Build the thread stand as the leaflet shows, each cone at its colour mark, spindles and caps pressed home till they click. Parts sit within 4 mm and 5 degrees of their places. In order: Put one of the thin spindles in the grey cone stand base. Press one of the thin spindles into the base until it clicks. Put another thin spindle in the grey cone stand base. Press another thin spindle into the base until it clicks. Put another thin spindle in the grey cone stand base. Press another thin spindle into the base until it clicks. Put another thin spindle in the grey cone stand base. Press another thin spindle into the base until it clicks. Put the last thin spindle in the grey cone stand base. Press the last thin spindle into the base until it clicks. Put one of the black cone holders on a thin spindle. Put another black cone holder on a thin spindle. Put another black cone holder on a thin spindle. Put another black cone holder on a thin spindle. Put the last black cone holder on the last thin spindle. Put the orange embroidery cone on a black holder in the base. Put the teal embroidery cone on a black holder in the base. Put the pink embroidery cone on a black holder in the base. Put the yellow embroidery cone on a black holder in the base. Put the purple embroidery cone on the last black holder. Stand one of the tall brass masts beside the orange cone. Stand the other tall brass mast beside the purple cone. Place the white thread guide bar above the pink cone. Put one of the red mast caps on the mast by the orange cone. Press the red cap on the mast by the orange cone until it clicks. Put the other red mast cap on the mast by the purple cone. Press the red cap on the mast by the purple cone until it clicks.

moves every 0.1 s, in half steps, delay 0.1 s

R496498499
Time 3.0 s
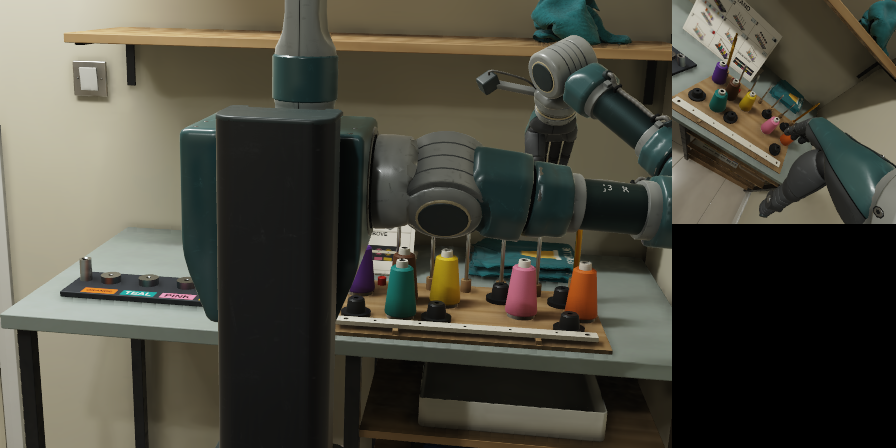C515 R580573589501600500511500599096t515488623i521606624m504606625r487607622l472604602e619562505

Rm500498500
Ri498500500m500481499r500489501l500498501
Ri496500500m500456485r500458494l502476507
Ri495500500m502445462r502437467l506446496
Rm502459456r503450447l507439468
Ri498500500m502483469r502477457l505462455
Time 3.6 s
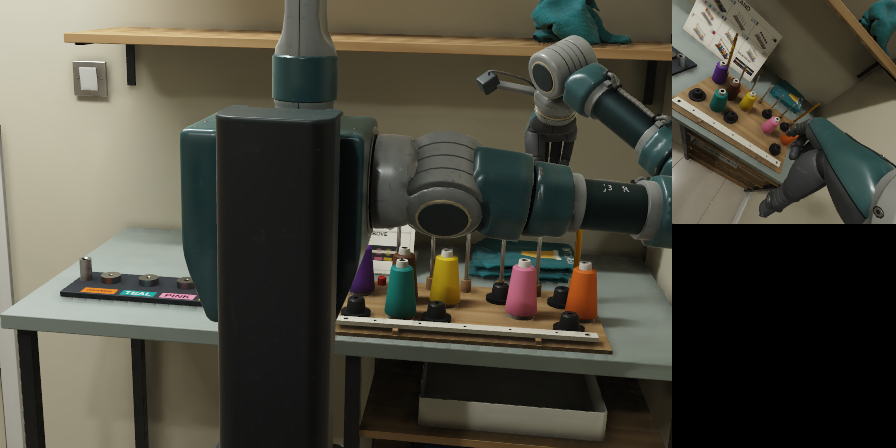C515 R580573589501600500511500599076t515488623i517605624m505552599r488550602l476562605e619562505

Rl501489465
Rm500499494l500500486
Rm500500496r500500498l501500497
R496494501m500500497r500500498l501500498
R496482501r500500498e501482496
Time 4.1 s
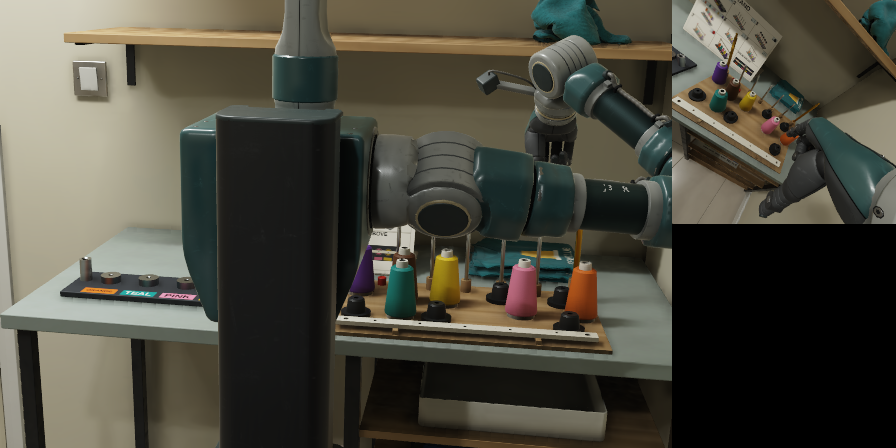C515 R580573589501600500511500599072t515488623i515605624m506544575r490539570l479538563e619562505

R496468501r500500498l500500498e501464494
R496456499r500500498e500450492
R496448499l500500499e500452500
R496444499r500501499l500501499e500462508
R496456501r500501499e499468504
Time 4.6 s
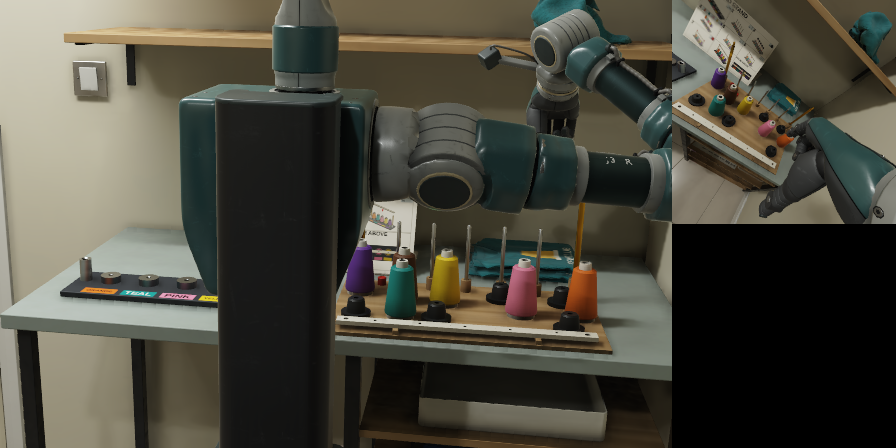C515 R580563589501600500511500599072t515488623i515605624m506544575r490539567l479538560e619554505

R496458501e500460498
R496454499e501452494
R495450497e501450494
R496454499e501450494
R496454501e501450494
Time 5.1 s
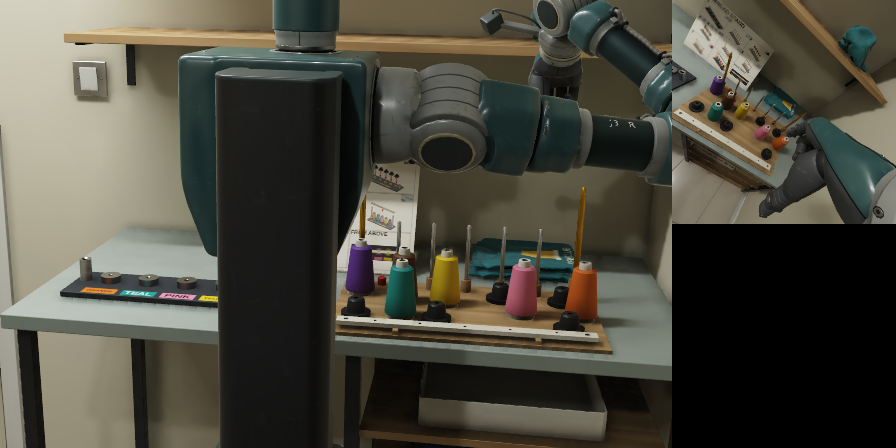C515 R580552589501600500511500599072t515488623i515605624m506544575r490540566l479539560e619544507

R496454501e501450494
R496456499e502448489
R496466499e502446481
R496480499e502462483
Re502482489
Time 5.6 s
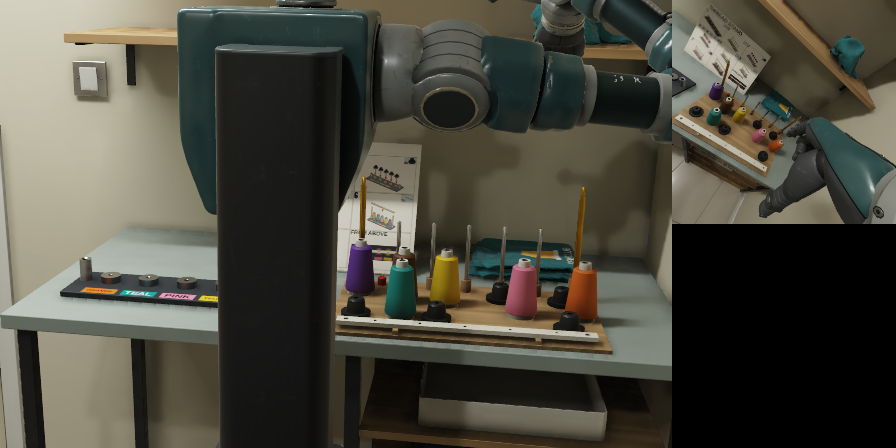C515 R580541590501600500511500599072t515488623i515605624m506544575r490540566l479539560e619531506

hold
hold
hold
hold
B501502500
B505508500
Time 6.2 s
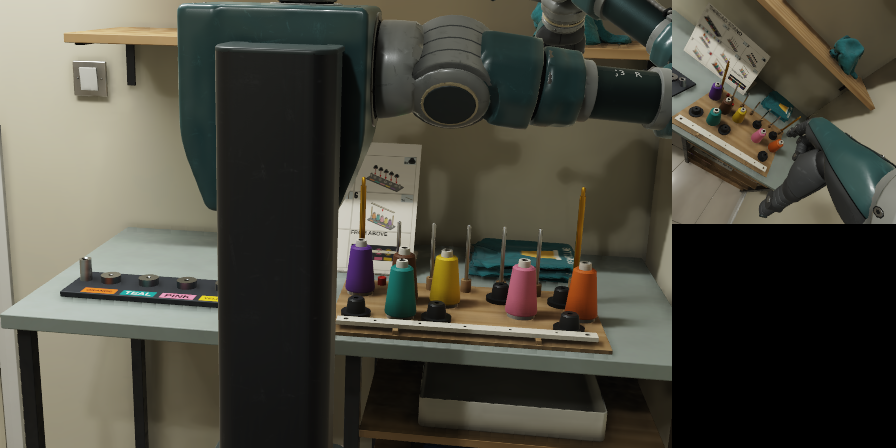C515 R580541590501600500511500599072t515488623i515605624m506544575r490540566l479539560e619529505

B511517500
B518526500
B523534501
B528541501
B532547501
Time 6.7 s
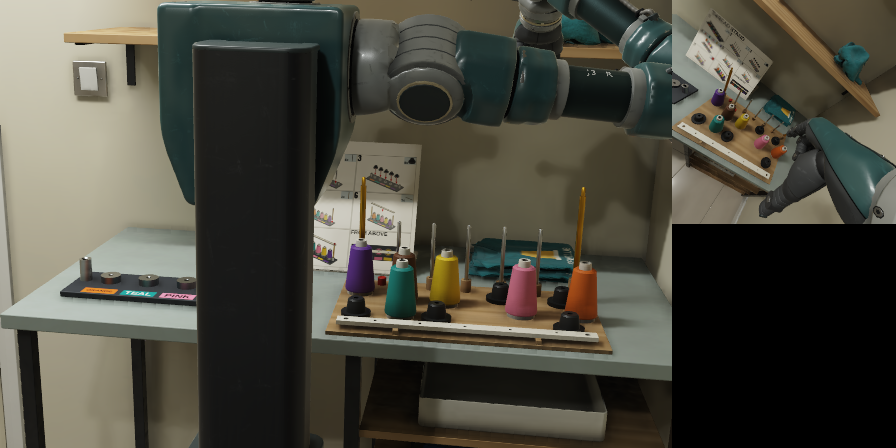C515 R570540597501600500511500599072t515488623i515605624m506544575r490540566l479539560e610530514

B535552500
B537555500
B538557501
B538557501
B537556501
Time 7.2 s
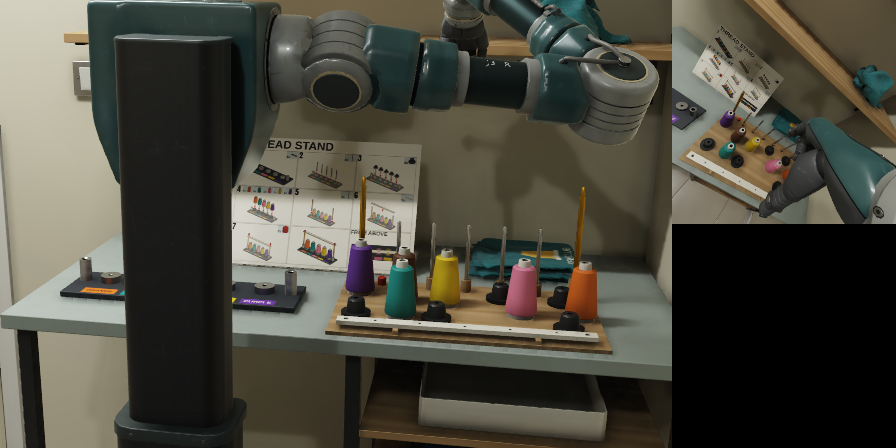C515 R545541619501600500511500599072t515488623i515605624m506544575r490540566l479539560e584530535

B535553500
B533550501
R499498496 B530545501
B526539501
B521531500
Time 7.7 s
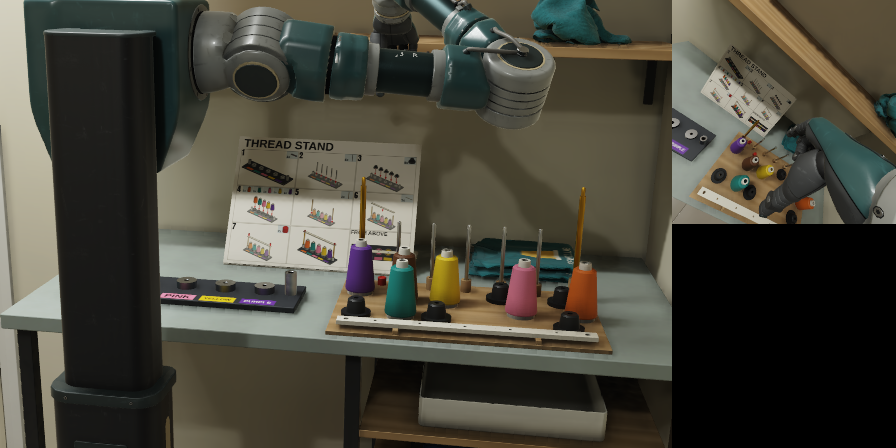C515 R521540640501600500511500599072t515488623i515605624m506544575r490540566l479539560e559529556

B516523500
B510514500
hold
hold
hold
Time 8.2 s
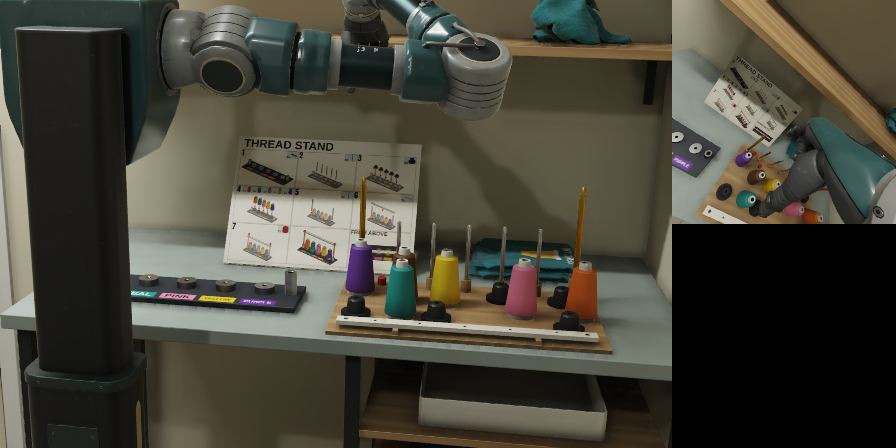C515 R508540650501600500511500599072t515488623i515605624m506544575r490540566l479539560e549528564

R502512508t500505501i500495501 B501501500
R504528524t500511501i500490501
R509546539501502498500t500512501i500488501
R515560546t500513500i500487500
R526574547503502497500t500512500i500487500
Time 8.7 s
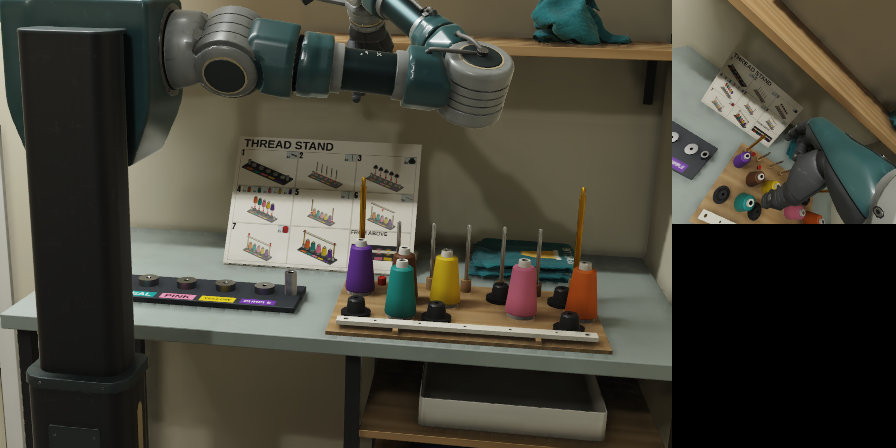C515 R511546654501600500511500599057t515498624i516595625m506544575r490540566l479539560e549531566

R530582548504502499500t500513500i500487500
R532586548t500513500i500487500
R535588549504500499500t500512500i500489500
R535588549506498499500i500495500
R535588549t500502500i500497500
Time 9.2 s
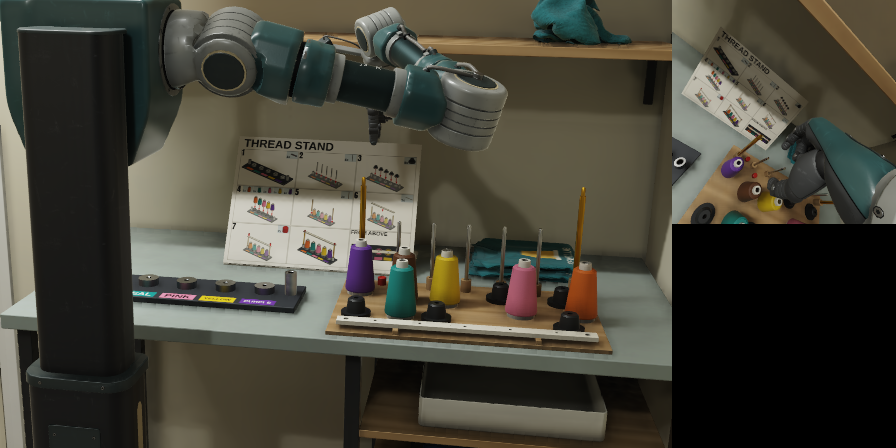C515 R520568667502600502512498599028t515517624i516575625m506544575r490540566l479539560e547541568

R535588549504500499500t500502500
R535586549506502501500t500508499i500490499m500500499r500500499l500500499
R534586545t500501500i499499500l501500500
R530586538504502501500t500509498i500492498l500500499
R519576526t500497500i500504500m500500501l501500500
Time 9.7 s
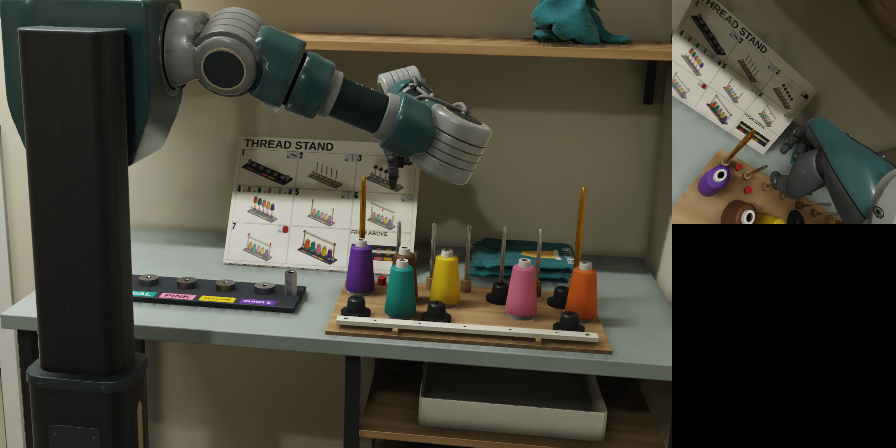C515 R530592680502600505512495599017t515524624i515568625m506544574r490540566l479539559e542554573

R510564514504500501500i500504501
R503544505l500500501
R500528500
R498512499
hold
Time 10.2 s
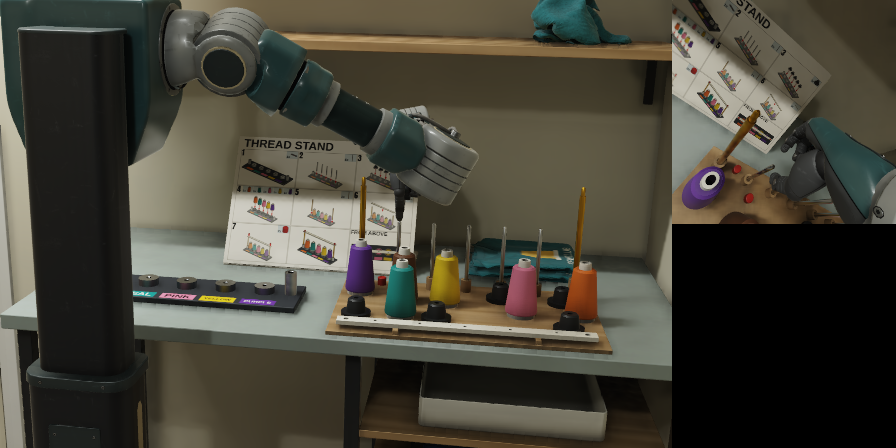C515 R533607685501600507512493599021t515522624i515572626m506544575r490540566l479539560e538561575

R498498499
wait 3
R497496497
R495496497
R495496497
hold
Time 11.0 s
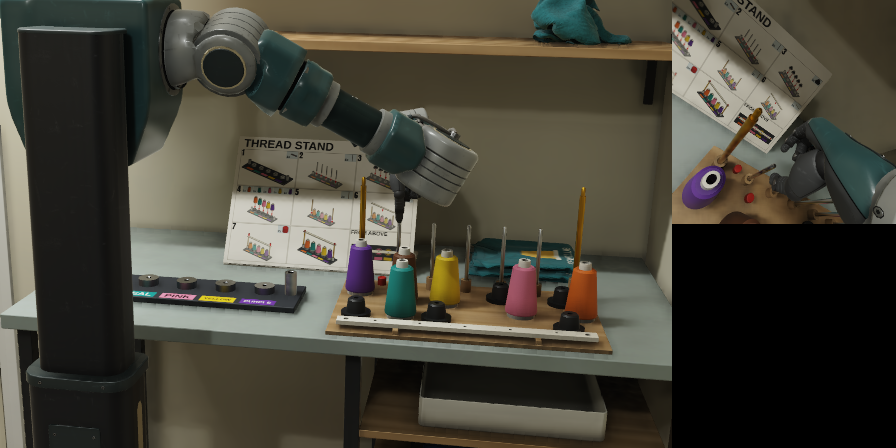C515 R533608685501600507512493599022t515522624i515572626m506544575r490540566l478539560e538562575

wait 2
R499510496t500505501i500494500
R499520494
R499526494t500505500i500494499
R499526494t500506500i500494500
R497522497t500505500i500495500
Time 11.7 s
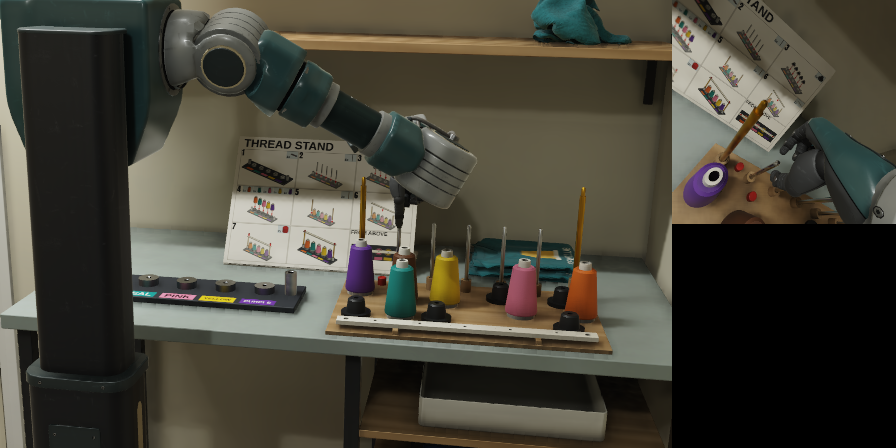C515 R533612684501600507512493599015t515526625i516567626m506544575r490540566l478539560e537563574

R498518499t500505500i500495500
R498510499t500505500i500494500
Rt499505500i500494500
Rt500505500i501494500
Rt500506500i501494500
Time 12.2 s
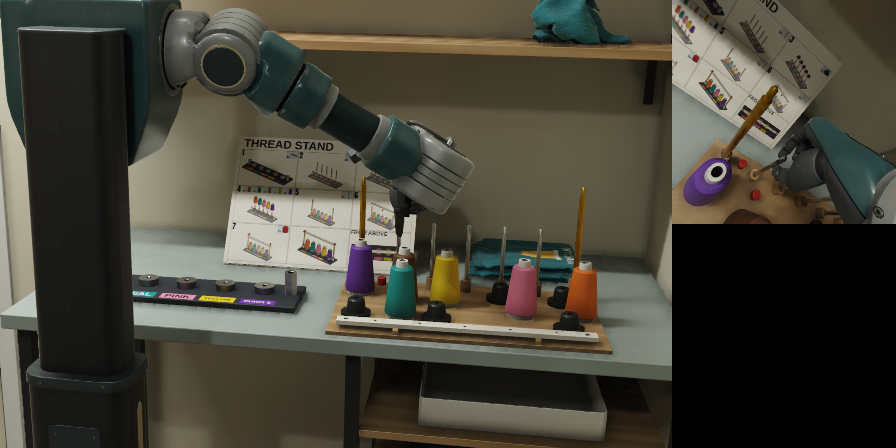C515 R533616684501600507512493599003t515534625i516558626m506544575r490540566l478539560e536564574

Rt500506500i501494500
Rt500504498i500495498m500500499l500500499
Rt501507497i502491496m500500497r500501498l501500498
Rt502513495i502489495r500500497l501500497
Rt502515495i502492496m500500497r500500497
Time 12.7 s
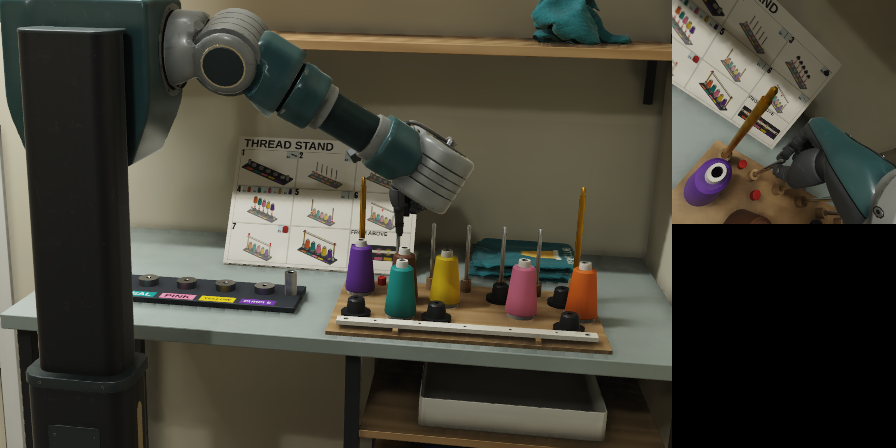C515 R533616684501600507512493599000t515534625i516553626m506544573r490540565l478539559e536564574

Rm500500497r500500497l501500497
Rt501512496m500500497r500500497
R498490499
R498478499i501489496m500500497r500500497l500500498
R497466497
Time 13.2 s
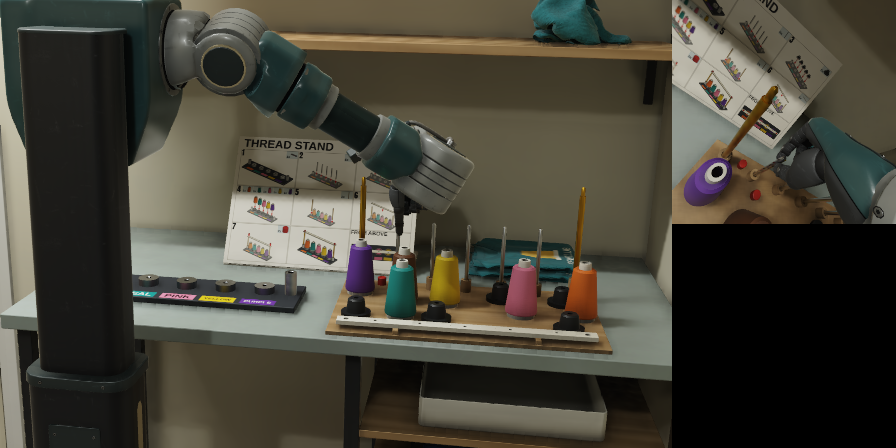C515 R533615684501600507512493599000t515537624i517555626m506544569r490540561l479539555e537564574

R497456497m500500497r500501497l500500498
R492438494500498500500
R486424491500496500500t502510497m500500497l500501498
R472416484500492500500
R456416478500492500500m500501498r499501499
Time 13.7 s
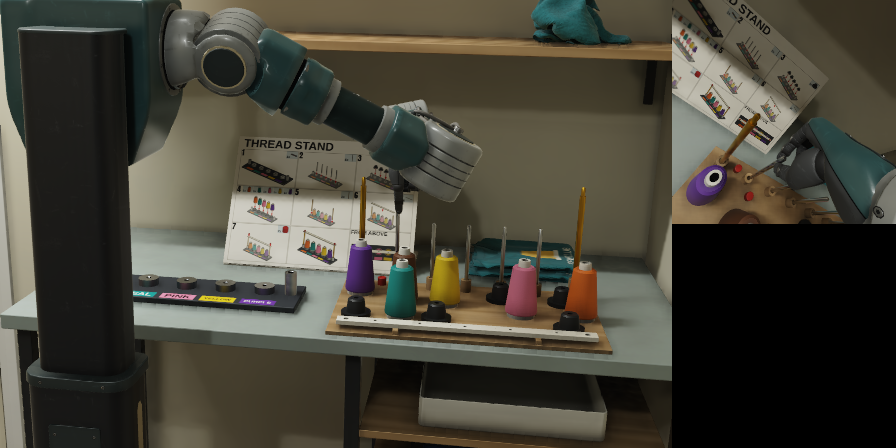C515 R532602683501600508510492599000t515537624i517555626m506544565r490541557l479540552e540559573

R436420474500490500500
R422428474500490500500m500501499r500501499l500501499
R410448476498490500500
R400466479498490500500
R393484483500488500500r500501500
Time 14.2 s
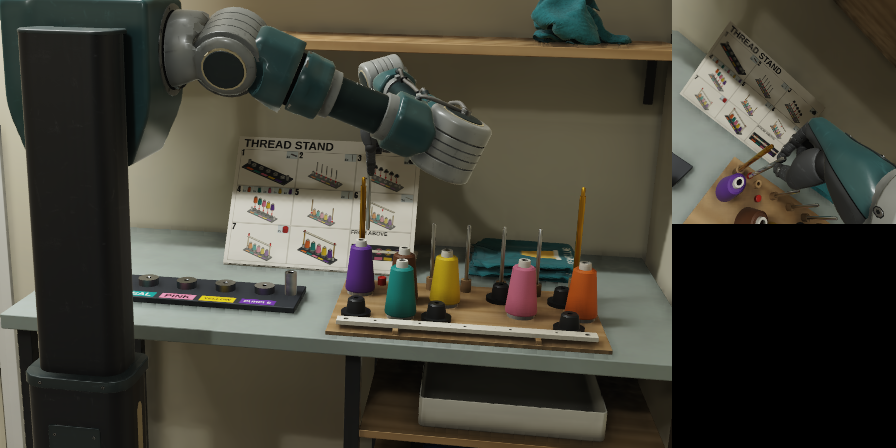C515 R517584678500600508503492600000t515537624i517555626m506545563r490542556l478541551e542553573

R390496486500488500500
R388506488500488500500
R389512490500488500500
R389516492500488500500
R389518494500488500500
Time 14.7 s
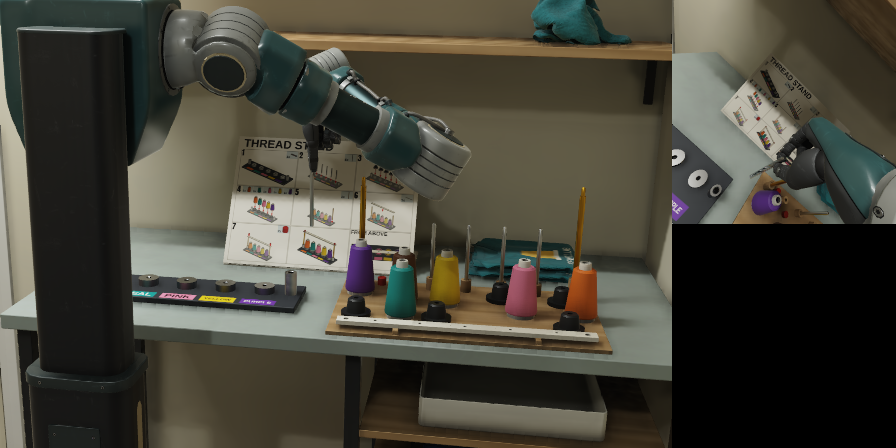C515 R489582675499600508493492599000t515537624i517555626m506545563r490543556l478541551e535563584

R389520494500486500500
R389520494500486500500
R390520496500486500500
R390520496500484500500
R390520498500484500500
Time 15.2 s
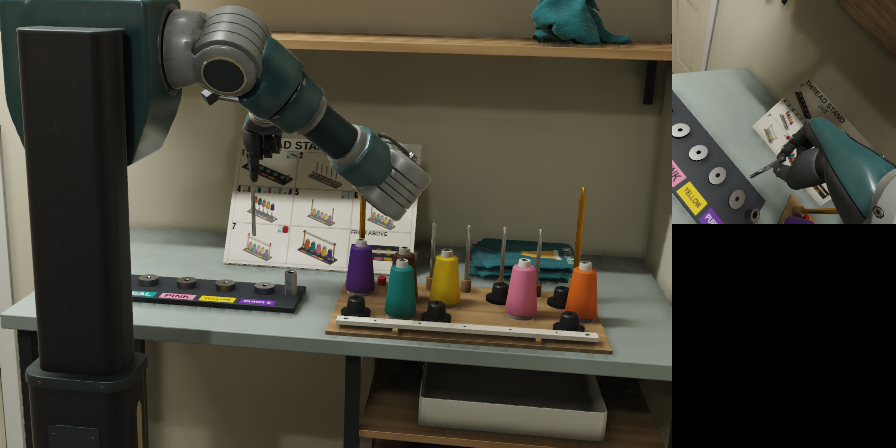C515 R457588673499600507480493598000t515537624i517555626m506545563r490543556l478541551e521574597

R391522500500484500500
R391522500500482502500
R391524500500482502500
R391524502500484500500
R391524502500486500500e428510536
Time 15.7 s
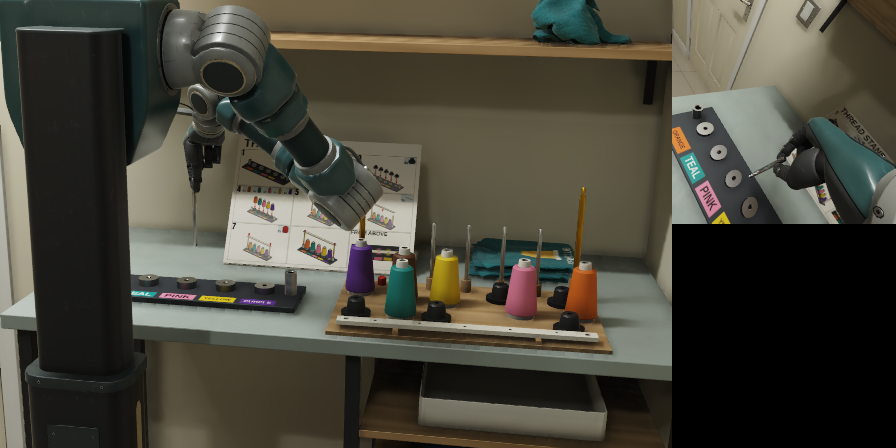C515 R428594674497600507464493593000t515537624i517555626m506545563r490543556l478541551e503581608

R393528501500488500500e429510531
R395530501500488500500e428510524
R402530501502490501500e430510519
R412528501502492501500t503511497
R430526498500494500500
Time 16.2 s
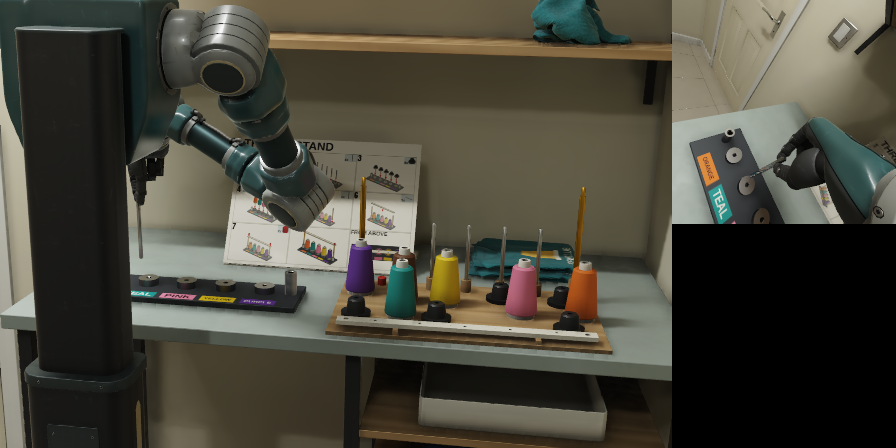C515 R400602675497600506454493588000t515537624i517555626m506545563r490543556l478541551e483584616

R446520499500494500500
R463516499500494502500
R479512499
R491506498500498500500
hold
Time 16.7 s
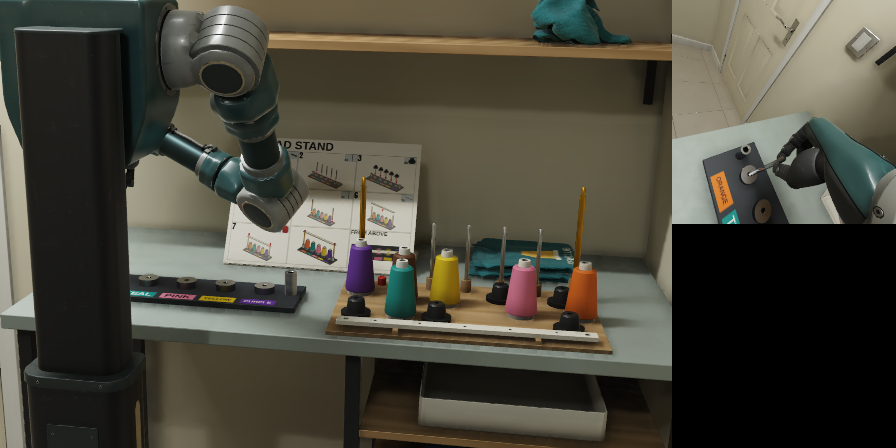C515 R388608675496600506450493586000t516537625i517555626m506545563r490543556l478541551e474585618

hold
hold
hold
R500500498
hold
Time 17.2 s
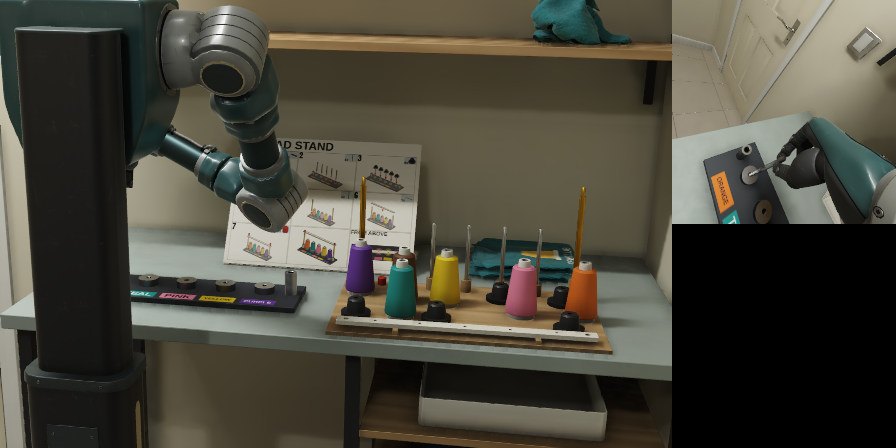C515 R387608675496600506449493586000t516537625i517555626m506545563r490543556l478541551e474585618

R500500498
R500500498
Rt501511496
hold
hold
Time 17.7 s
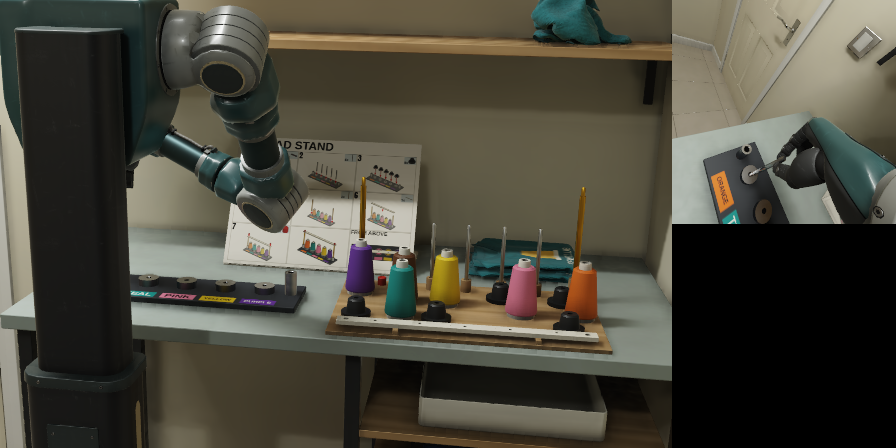C515 R388608675496600506449493586000t516537625i517555626m506545563r490543556l478541551e474585618

R498502499
R498506500
R497508503
R497506503
R496506501
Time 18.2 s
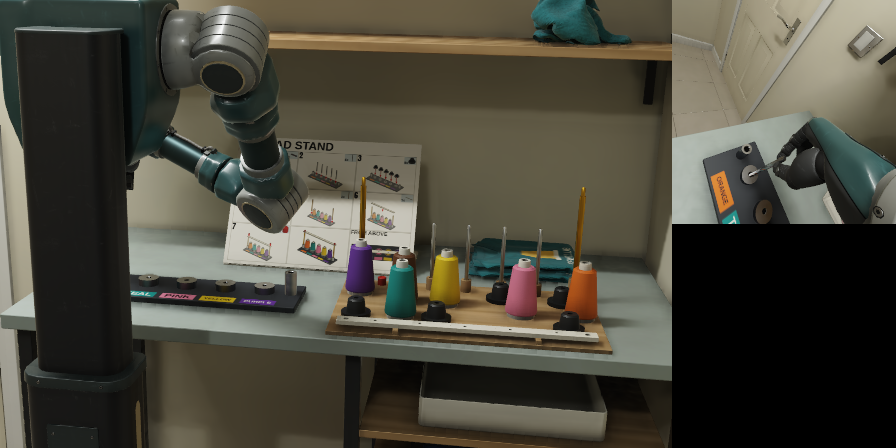C515 R387609676496600506449493586000t516537624i517555626m506545563r490543556l478541551e474586618

R496506501
R498506500
hold
R500502498
R500502498
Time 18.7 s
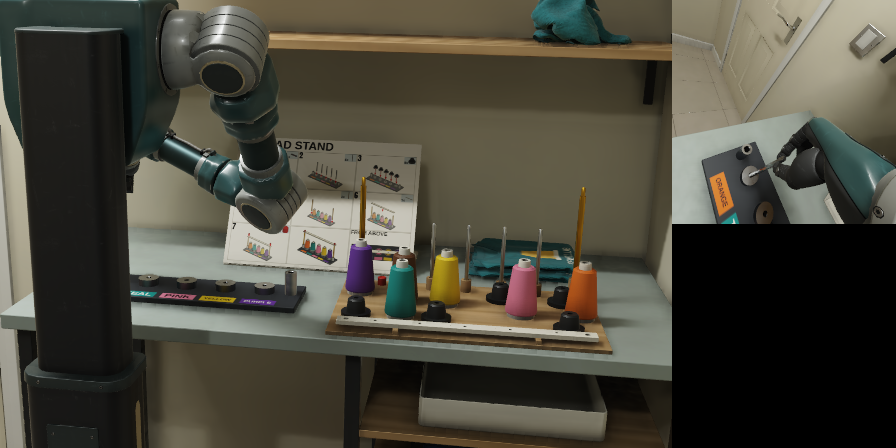C515 R387611676496600506449493586000t516537624i517555626m506545563r490543556l478541551e473586617

R500504498
R498504499
R498504499
hold
R498504499
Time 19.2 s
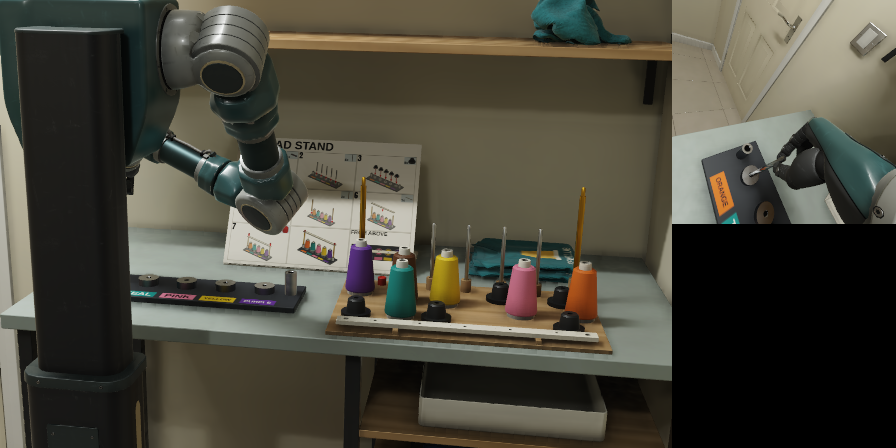C515 R387612677496600506449493586000t516537624i517555626m506545563r490543556l478541551e473586617

R498508500
R498510500t500510497
R498508500
R498504499
hold
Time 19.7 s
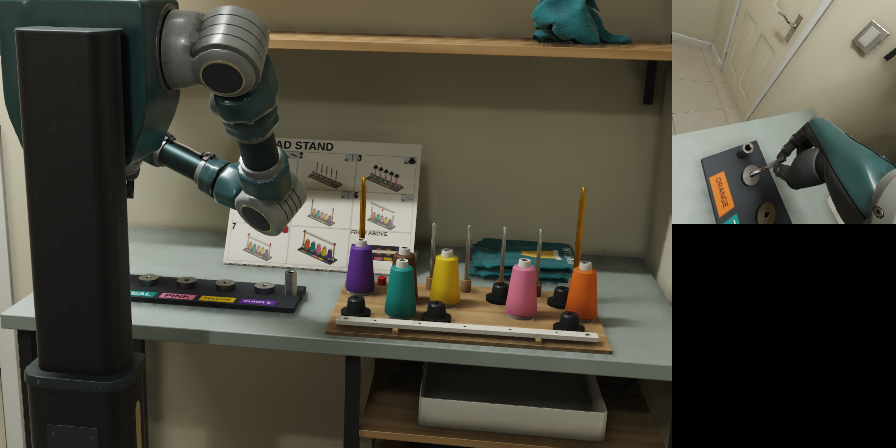C515 R387614677496600506449493586000t515537624i517555626m506545563r490543556l478541551e473587616

hold
R498500499t501508498i501491497
R498502499t500503499i500497499
Rt500499500i500501500
Rt500499500i500501500
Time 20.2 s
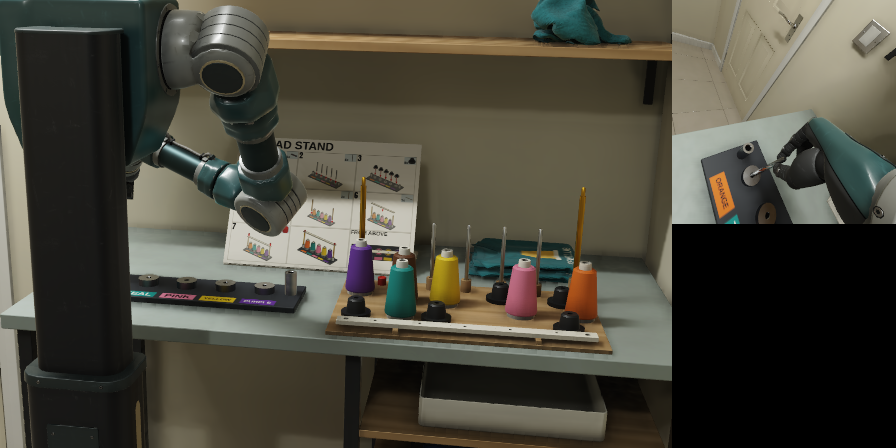C515 R387614677496600506449493586000t515536625i516556626m506545563r490543556l478541551e473587616

Rt500498500i500502500
Rt500498500i500502500
R500500498t500495500i499507500m500500502r500499501l500499501
Rt500490500i499511500m500501504r500497503
Rt500486500i499515500m500499505r500498506l500499504
Rt500490500m500498507
Rr500500503l501499506
